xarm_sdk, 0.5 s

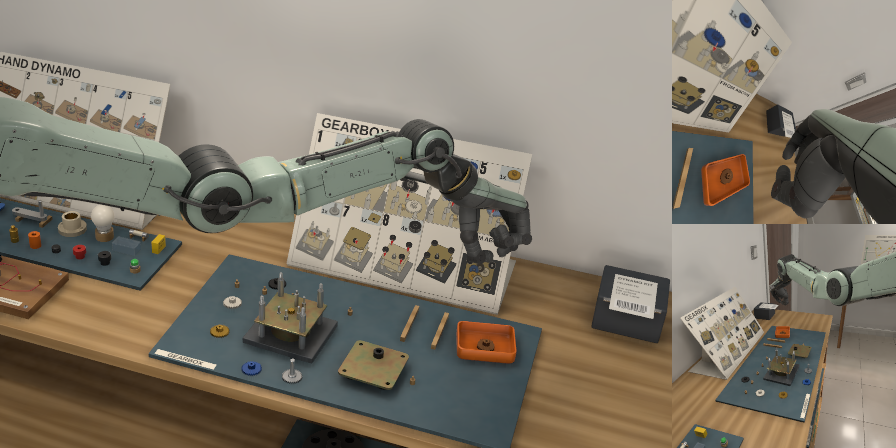R 589 -676 1054, -21 -27 -94, 73 -68 3, 4, tips 22 40 128, 24 73 130, 8 53 90, -13 49 79. Camera -777 -712 1944, 83 19 -53, 25 -97 4
arm.set_servo_cartesian([589.2, -676.3, 1054.4, 177.9, 19.7, 46.4])
arm.set_gripper_position(26)
arm.move_thumb(22.1, 40.1, 128.4)
arm.move_index(24.0, 72.7, 130.3)
arm.move_middle(8.1, 52.7, 89.5)
arm.move_ring(-13.4, 48.6, 79.3)

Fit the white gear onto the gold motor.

arm.set_servo_cartesian([587.8, -601.4, 1038.8, 177.9, 19.8, 57.0])
arm.set_gripper_position(41)
arm.move_thumb(22.1, 38.5, 128.4)
arm.move_index(24.0, 74.2, 130.0)
arm.move_middle(8.1, 52.7, 89.6)
arm.move_ring(-13.4, 48.7, 78.7)
